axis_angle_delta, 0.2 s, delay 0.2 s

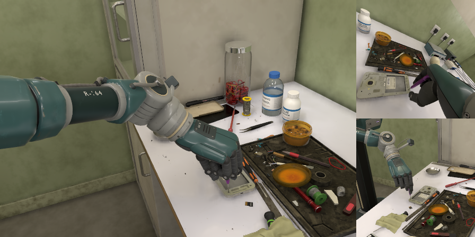R 610 -340 55, 16 -1 -99, 83 -53 15, 10, tips 15 28 124, 16 63 125, 6 43 74, -10 40 66, -21 39 59. Camera 398 -757 447, 26 83 -49, 94 -33 -8

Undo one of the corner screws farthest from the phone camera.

position: -0.2 -0.1 -1.0; rotation: 0.08 1.00 -0.01 0.8; gripper: 0.0; thumb: 0.1 1.6 -0.5; index: 0.2 -1.6 -0.5; middle: 0.0 0.0 -0.4; ring: 0.0 0.0 -0.4; little: 0.1 0.1 -0.4
